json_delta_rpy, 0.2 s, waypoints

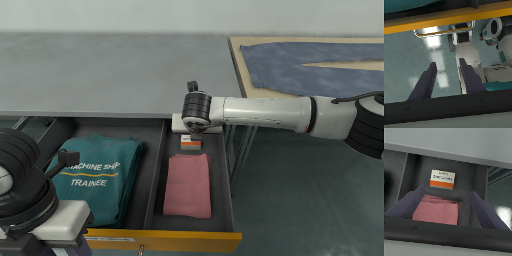R 584 -13 135, 51 -1 -86, -2 -100 0, 102. L 206 222 183, -26 0 -97, -2 -100 0, 52. Base. Head 0 46. Camera 151 0 612, 70 0 -72, 0 -100 0

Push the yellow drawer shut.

{"right": {"position": {"x": -18.9, "y": -12.0, "z": 27.0}, "rotation": {"roll": -0.2, "pitch": 0.4, "yaw": -0.1}}, "left": {"position": {"x": 0.1, "y": -0.2, "z": 0.2}}, "head": {"pan": -0.1, "tilt": 0.0}}
